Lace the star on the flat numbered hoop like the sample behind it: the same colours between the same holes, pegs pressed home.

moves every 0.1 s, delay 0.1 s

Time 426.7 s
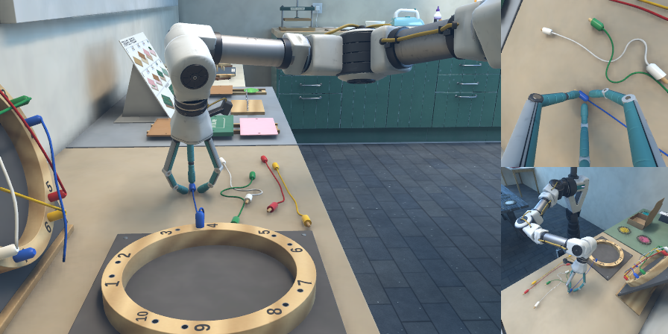C519 R469595491493591542515542411023t500482699i515508700m485509699e556528499

R501500501
R500500502
R500500503
R500500503m499501500
R501500502
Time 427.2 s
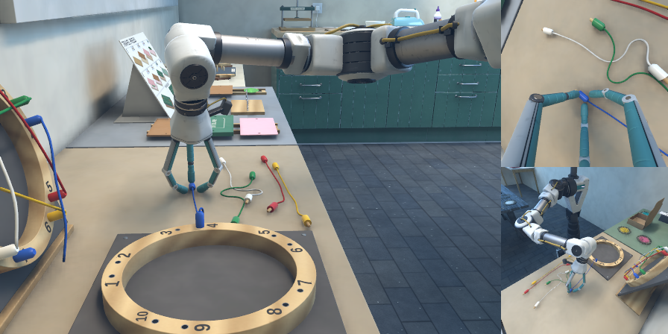C519 R469595492492591542515542411023t500482700i515509699m485509699e556528499

Ri501501500
hold
Rt500501499i496498500m504498500
Ri496498500
Rt500501500i496498500m504498500
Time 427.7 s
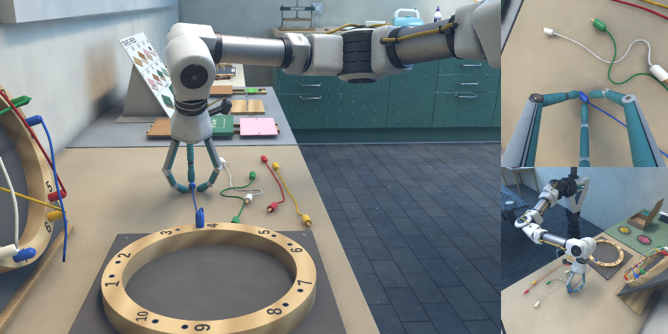C519 R469595492492591542515542411020t500482699i513508699m486508699e556528499

Rt500501500i499499500m501499500
Rt500503499i498498499m502499499
hold
R501498499i498499499
R501494499
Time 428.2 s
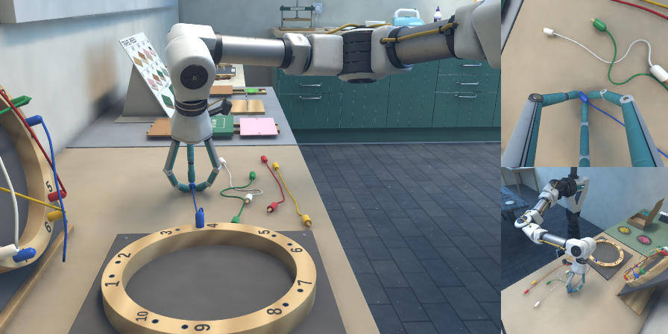C519 R469595493493591542515542411016t500482699i511506699m489507699e557528499

R501488499
R501481499t500502500i498499499m502499499
R501480499
R501483499t500501500m501499500
R501489499m501499500
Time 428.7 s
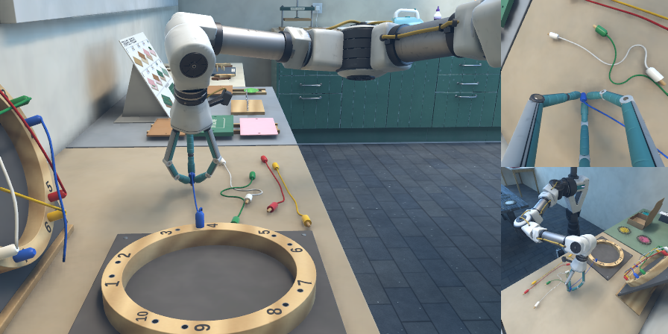C519 R469589493492591541515542411013t500485699i510506698m490506698e556527499

Rt500501500i499499500
hold
Rt500501500
Rt500502500i498499500m502499500
hold
